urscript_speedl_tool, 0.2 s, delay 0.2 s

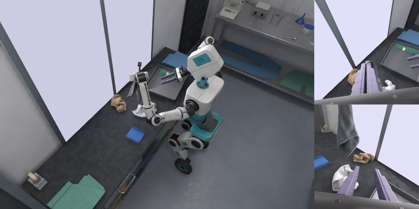R 127 1375 1374, -90 42 -12, -13 0 99, 44. L -97 1153 1195, -20 64 74, 96 -1 27, 3. Base. Camera 1639, 4 78 62, 100 -6 0

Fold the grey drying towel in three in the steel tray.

speedl(in_tool([0.022, 0.015, -0.004, 0.31, 0.00, -0.15]), a=5) # right
rq_move(167) # right
speedl(in_tool([0.016, 0.036, 0.018, -0.16, 0.00, 0.13]), a=5) # left
rq_move(244) # left
set_base([0.000, 0.000, 0.00])
